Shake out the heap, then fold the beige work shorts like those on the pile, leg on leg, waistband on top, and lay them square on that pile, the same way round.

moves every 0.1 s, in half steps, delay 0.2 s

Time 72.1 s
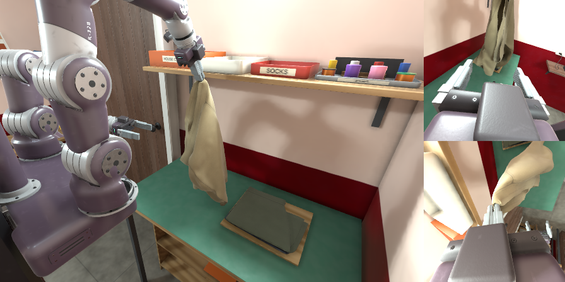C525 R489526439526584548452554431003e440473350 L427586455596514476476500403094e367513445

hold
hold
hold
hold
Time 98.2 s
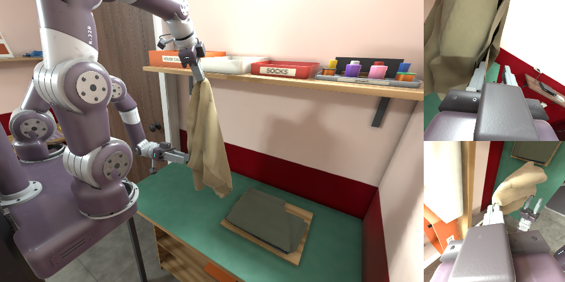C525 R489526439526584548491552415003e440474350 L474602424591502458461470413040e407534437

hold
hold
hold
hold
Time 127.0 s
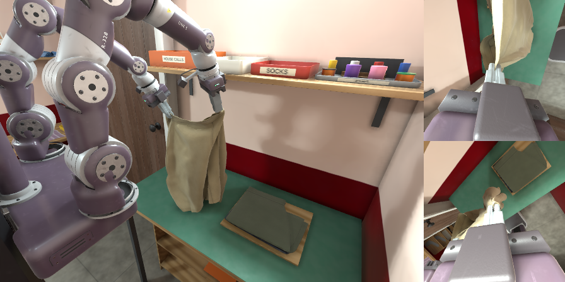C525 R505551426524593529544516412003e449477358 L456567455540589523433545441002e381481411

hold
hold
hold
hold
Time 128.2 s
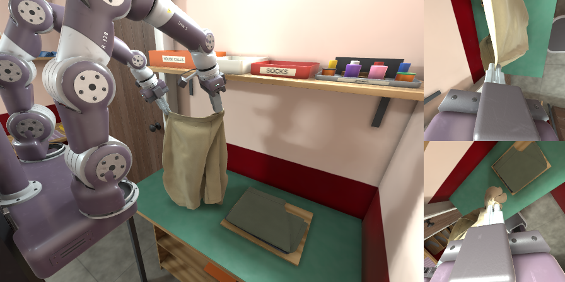C525 R505551426524593529544516412003e449477358 L454564455537590522427542446002e379480410

hold
hold
hold
hold
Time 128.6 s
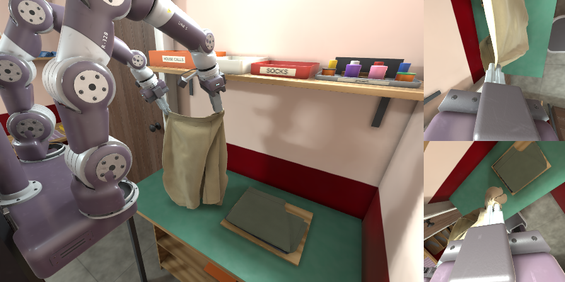C525 R505551426524593529544516412003e449477358 L454564455537590522427542446002e379480410

hold
hold
hold
hold
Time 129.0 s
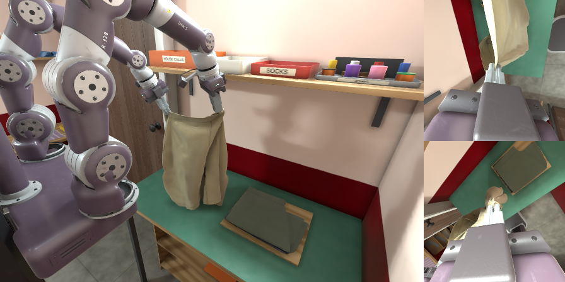C525 R505551426524593529544516412003e449477358 L454564455537590522427542446002e379480411

hold
hold
hold
hold
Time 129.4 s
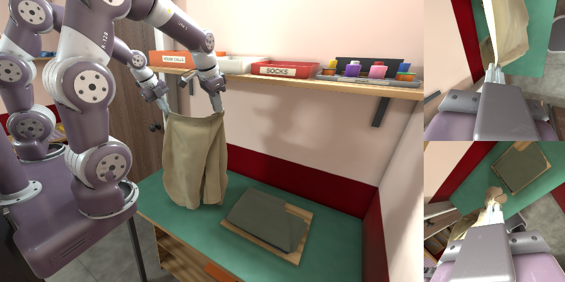C525 R505551426524593529544516412003e449477358 L454564455537590522427542446002e379480410

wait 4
R498496498500500498538
R498498498
R496498498500500500500
hold
R498498498500500500529
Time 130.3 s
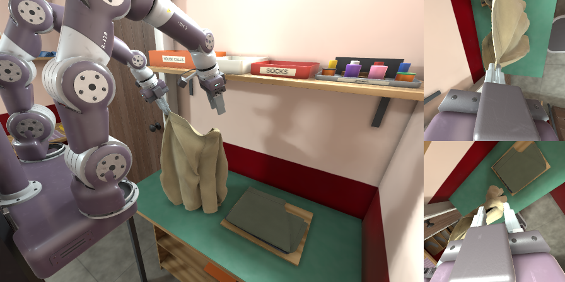C525 R505551426524593529544515412041e449477358 L454564455537591522427542446002e379480411

hold
hold
R505512493498496498500 L496490498502504502500
R519534488495490494500 L494484501506510501500
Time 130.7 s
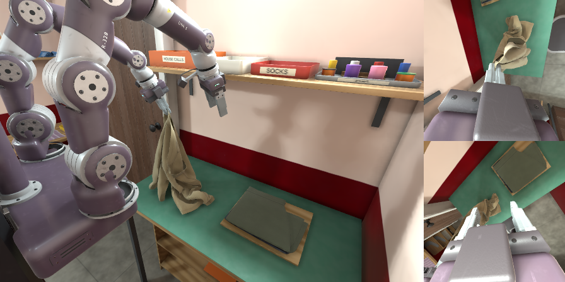C525 R505551426524593529544516412070e449477358 L454564455537591522427542446002e379480411

R529550485493486493500 L494480505508512501500
R532556483493486493500 L495480507508514501500
R532556483495486492500 L497478506508516503500
R530556483495486492500 L496476504508516503500
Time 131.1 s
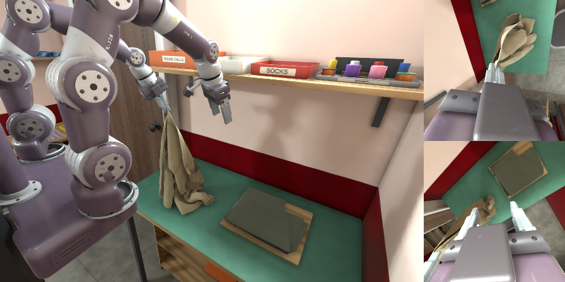C525 R510559424525593527551511415070e451478360 L453561456537590523423544453002e378480410

R529552485497488492500 L494476505510516503500
R527550489499490490500 L495476507510516503500
R526544497501494490500 L493474507510516503500
R525540508505496489500 L493474507510518503500
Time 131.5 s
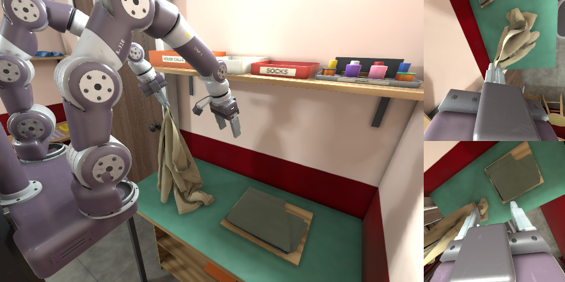C525 R517570421527593527559506419070e457481364 L453558458538589524418544464002e376479409

R524536518509498489500 L493474507512520503500
R522532522511500487500 L493472509513520505500
R523530524513500485500e525514524 L493470509513520505500e496500498
R525532526514500484500 L493470507513520505500
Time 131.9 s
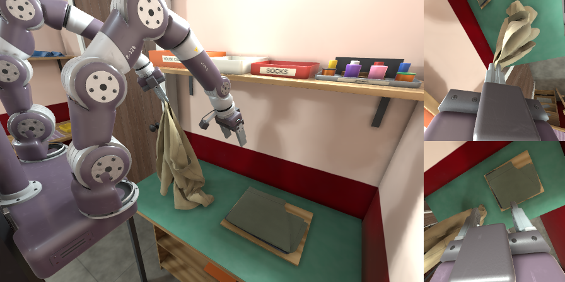C525 R523581424534589531562504421070e463484368 L452552460539588526413545481002e374478408

R525532530518500484500 L491470507515522505500
R525530528520502482500 L491468507515522505500
R523526524520502482500 L491468507515522505500
R522524522520502480500 L489468507515522507500
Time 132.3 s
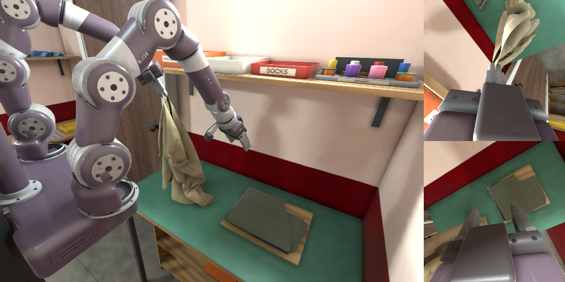C525 R529588429543581540562506422070e468488373 L451546462540587528409542499002e372477407

R518522522522502480500 L488468505513520507500
R514518521522502480500 L488468505513520507500
R510518517522502480500 L488470505515520507500
R507516511522502482500 L488472505515520505500
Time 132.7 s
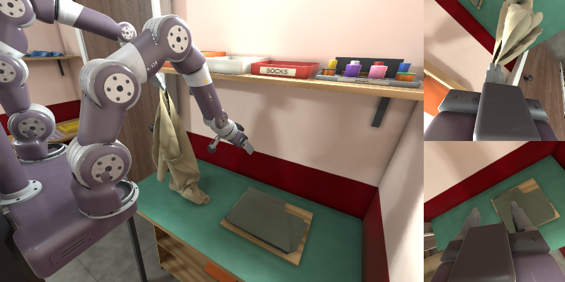C525 R534594434554568550562508422070e473495378 L449540463541586530409537517002e370477406

R501516506522500484500 L488472505513520505500
R496514502520500484500 L488472503513518505500
R494516499517502486500 L490474503513516505500
R493520495515502490500 L490476503513516505500
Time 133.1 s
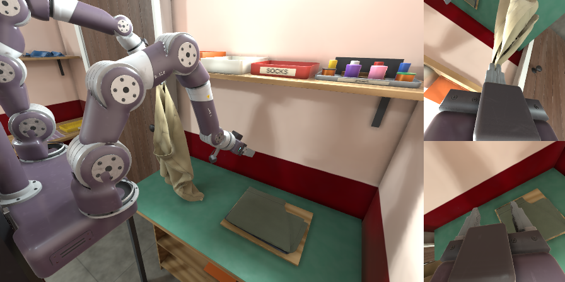C525 R535598436562552558562512423070e477503382 L447534465542585532411531534002e368476405

R491522493513500493500 L488476503511516507500
R489522493510500495500 L488476503511516507500
R486518497508498495500 L490478501511514505500
R484516504510494495500 L490480501510514503500
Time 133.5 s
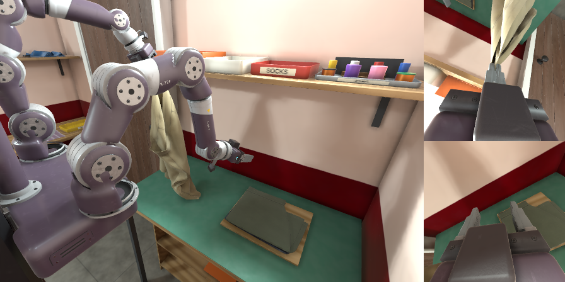C525 R534602435566542562562516423070e481510385 L445530466542584534415524547002e366476404

R485510510511488493500 L490480501508514503500
R483508514511486493500 L490480501509512505500
R480504518513482493500 L492484501506508503500
R478500522513480493500 L496490498504504502500
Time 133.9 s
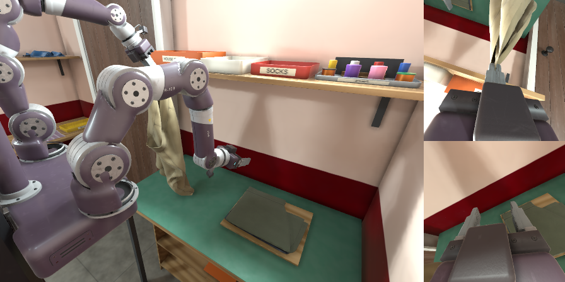C525 R531605437564534569567518428070e483517386 L444526466543583535420518557002e365475403

R476496525513476493500
R473492527516474494500
R469490527517472494500
R467488528517470492500
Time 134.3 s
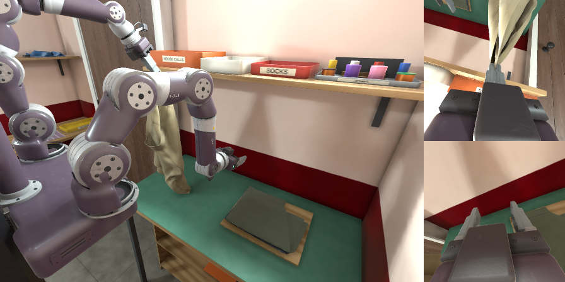C525 R527606442554524581578521441070e486522387 L443525467543583536421515560002e364475402

R462488524515466492500
R458486522516466494500
R456484519514464495500
R455484513513464493500
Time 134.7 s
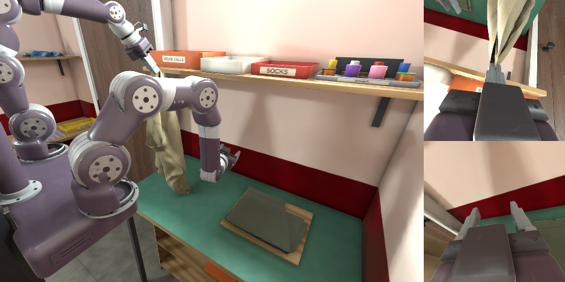C525 R520604448535512593590523463070e489528386 L443525467543583536421515560002e364475402

R454486507513462493500
R454488503511462493500
R454490499509462493500
R453490493509462491500
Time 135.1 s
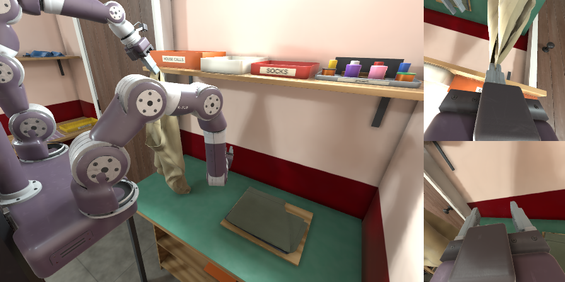C525 R510601451510501599597521490070e493532384 L443525467543583536421515560002e364475402

R455494489507462491500
R456498482505462491500
R460500478503464490500
R461502474503464490500
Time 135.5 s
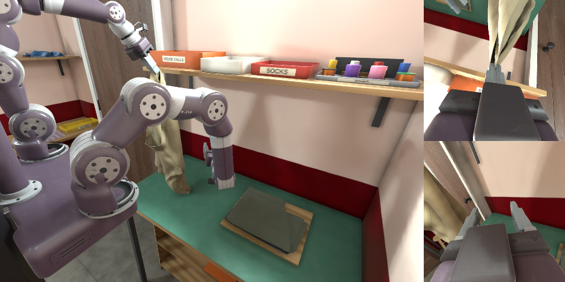C525 R501600449483495598597515518070e496535382 L444525467543583536421515560002e364475402

R465506467501464488500
R468510463499464488500
R470514461497464486500
R474518458495466486500
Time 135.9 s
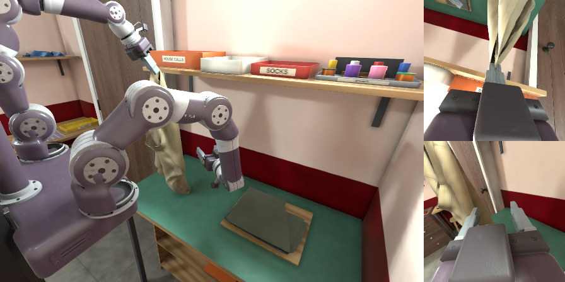C525 R493601443458496591590508542070e499537379 L444525467543583536421515560002e364475402

R479520454492466485500
R485524449490468483500
R490518461493476487500
R494508483
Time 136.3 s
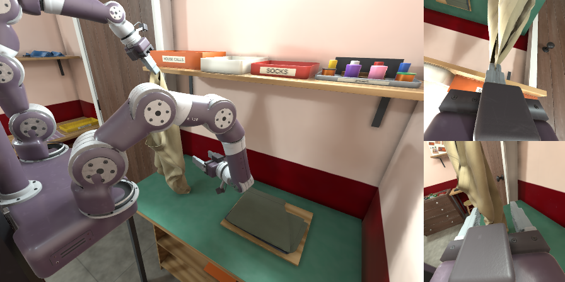C525 R488605434437504577578502563070e501538377 L444525467543583536421515560002e364475402

hold
hold
hold
hold
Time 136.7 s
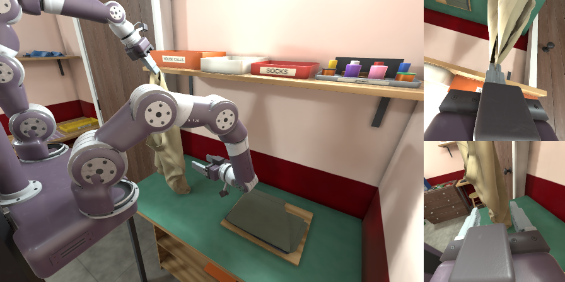C525 R487607431431509572573500569070e502538376 L444525467543583536421515560002e364475402

hold
R498496500
hold
hold
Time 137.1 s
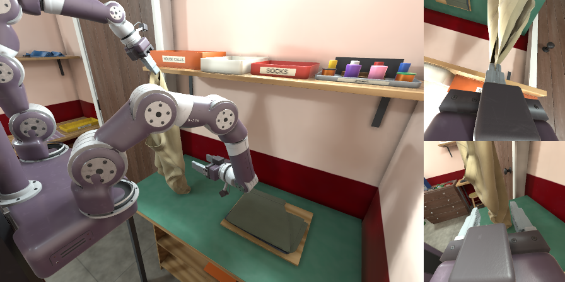C525 R487607431431509572573500569070e502538376 L444525467543583536421515560002e364475402

hold
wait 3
R496498498
R490492497496504500500
R483486494490510503497
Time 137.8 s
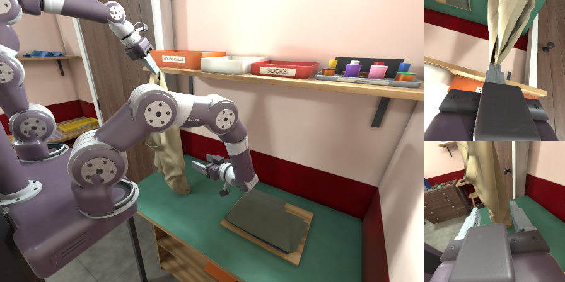C525 R488607431431509572573500569070e502538376 L444525467543583536421515560002e364475402

R477484490488514505500
R477482490489514507500
R475482492487514507500
R475482492487514507500
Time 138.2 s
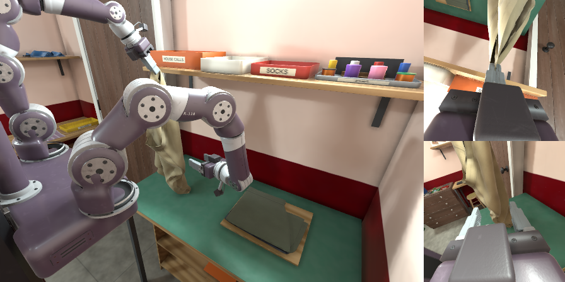C525 R484604430437512577578507562067e500533374 L444525467543583536421515560002e364475402

R473480493487516507500 L496498500
R471480491485518508497
R469478493483520508500
R469478493481520510500
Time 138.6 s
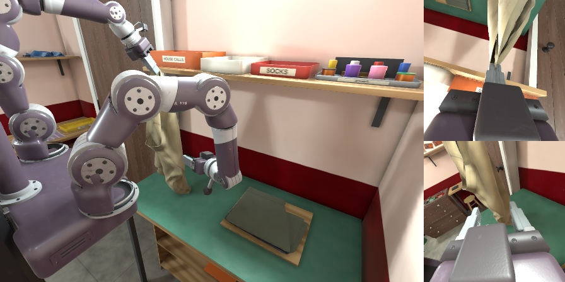C525 R480601428446517583584517551067e496524372 L444525467543583536421515560002e364475402

R467478493481522510500
R465478495481524510497
R464478498479524510500
R464480498477524512500
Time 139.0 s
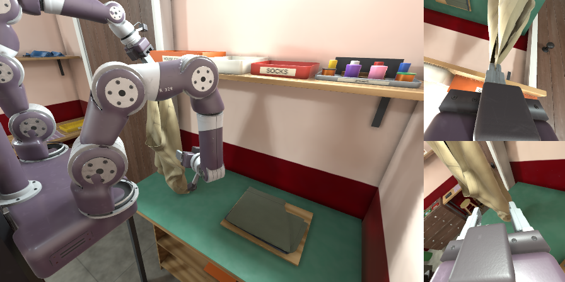C525 R473596427459526587590530533061e489514371 L443525467543583536421515560002e364475402

R464480500477526512500
R464482502479526510500
R466484501479524510500
R466484503477524512496
